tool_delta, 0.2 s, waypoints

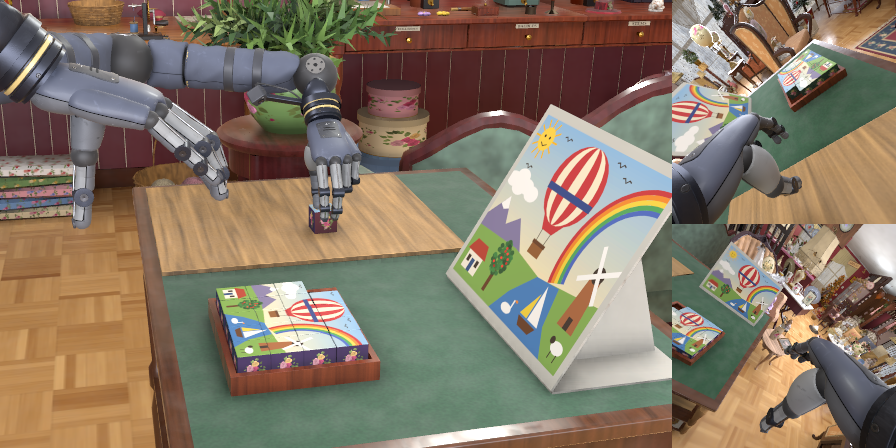R -159 265 773, 20 98 5, 95 -21 24, 96, tips 15 -12 123, 21 106 124, 4 106 125, -13 107 122, -28 104 102. L -12 490 1398, 2 99 -11, -26 11 96, 61, tips 14 -8 124, 24 -85 126, 7 -84 125, -10 -40 66, -21 -39 60. Camera 578, 1 35 94, 100 -2 0

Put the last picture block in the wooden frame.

R500500500t500500500 L485558494493500499500t500500500i500500500m500500500r500499500l500499500
